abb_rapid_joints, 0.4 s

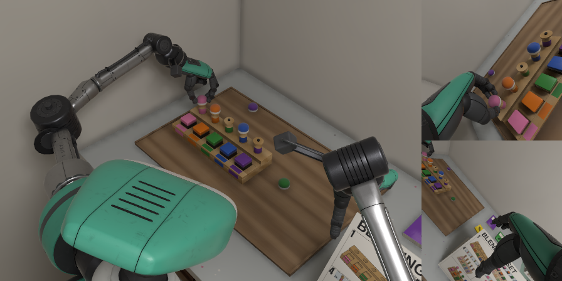R joints 145 49 -74 108 -73 96 -138, 417 -114 360, 0 -1 -100, 91 42 0, 96, tips 15 -12 123, 21 106 124, 4 106 125, -13 107 122, -28 104 102. L joints 132 84 -108 76 107 -65 -26, 553 540 100, 1 -2 -100, -97 26 -1, 22, tips 14 -28 124, 24 -65 126, 6 -66 124, -10 -43 56, -22 -42 51. Torso joints 141. Base. Camera -60 -443 1009, 40 61 -68, 83 -56 -2
T_ROB_R: MoveAbsJ [144.9,49.4,-73.7,108.1,-73.3,95.6,-138.1], vmax, fine, tool0;
T_ROB_R: g_MoveTo 96.0;
T_ROB_R: Set_thumb [14.9,-12.0,123.1];
T_ROB_R: Set_index [21.1,105.6,124.2];
T_ROB_R: Set_middle [3.9,106.3,125.3];
T_ROB_R: Set_ring [-12.5,106.7,121.6];
T_ROB_R: Set_little [-28.1,104.4,102.2];
T_ROB_L: MoveAbsJ [131.5,84.4,-107.7,76.2,107.1,-64.5,-26.0], vmax, fine, tool0;
T_ROB_L: g_MoveTo 22.2;
T_ROB_L: Set_thumb [14.1,-27.8,124.1];
T_ROB_L: Set_index [24.3,-64.5,125.5];
T_ROB_L: Set_middle [5.6,-65.5,124.3];
T_ROB_L: Set_ring [-10.2,-43.2,56.1];
T_ROB_L: Set_little [-22.0,-41.9,51.2];
Set_torso [141.0];
Set_base [0.0,0.0,0.0];

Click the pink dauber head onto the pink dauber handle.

T_ROB_R: MoveAbsJ [145.0,49.3,-73.7,108.0,-73.2,95.6,-138.1], vmax, fine, tool0;
T_ROB_L: MoveAbsJ [131.8,84.0,-106.7,75.6,106.7,-66.1,-25.7], vmax, fine, tool0;
T_ROB_L: g_MoveTo 9.8;
T_ROB_L: Set_thumb [14.8,-31.0,123.4];
T_ROB_L: Set_index [23.1,-62.4,124.7];
T_ROB_L: Set_middle [6.6,-66.1,124.7];
T_ROB_L: Set_ring [-10.2,-40.2,66.1];
T_ROB_L: Set_little [-21.0,-38.9,59.2];
